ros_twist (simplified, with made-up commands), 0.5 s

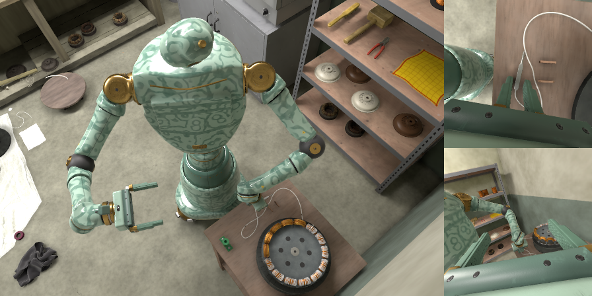R 462 -115 440, -16 98 -7, 99 16 -2, 110. L 327 238 15, -16 30 -94, 91 41 -2, 21. Base. Camera 809 108 1380, -48 -1 -88, 6 100 -5

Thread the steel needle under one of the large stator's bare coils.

right_twist: {linear: {x: -0.004, y: -0.010, z: -0.005}, angular: {x: 0.00, y: 0.00, z: 0.00}}
right_gripper: {position: 0.110}
left_twist: {linear: {x: 0.000, y: -0.002, z: 0.013}, angular: {x: -0.01, y: 0.00, z: 0.00}}
left_gripper: {position: 0.000}
cmd_vel: {linear: {x: 0.000, y: 0.000}, angular: {z: 0.000}}
